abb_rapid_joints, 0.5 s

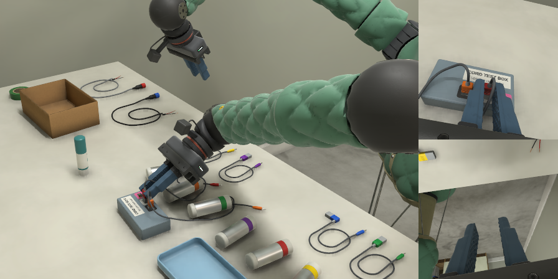R joints 123 23 -115 98 -52 105 20, 682 -67 159, -35 -36 -87, 72 -70 0, 27. L joints -54 135 43 126 43 -84 -60, 770 320 52, 71 48 -51, 56 -83 0, 12. Torso joints 484. Camera 632 1162 651, 2 -87 -49, -100 -3 2
T_ROB_R: MoveAbsJ [122.7,23.2,-114.9,98.5,-51.9,104.6,19.7], vmax, fine, tool0;
T_ROB_R: g_MoveTo 27.0;
T_ROB_L: MoveAbsJ [-53.5,134.5,43.5,125.5,42.7,-84.3,-60.0], vmax, fine, tool0;
T_ROB_L: g_MoveTo 11.7;
Set_torso [483.7];

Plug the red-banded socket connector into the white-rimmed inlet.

T_ROB_R: MoveAbsJ [122.6,23.1,-115.0,98.3,-51.8,104.7,19.6], vmax, fine, tool0;
T_ROB_L: MoveAbsJ [-54.8,134.5,43.5,125.3,41.8,-84.2,-59.5], vmax, fine, tool0;
T_ROB_L: g_MoveTo 0.0;
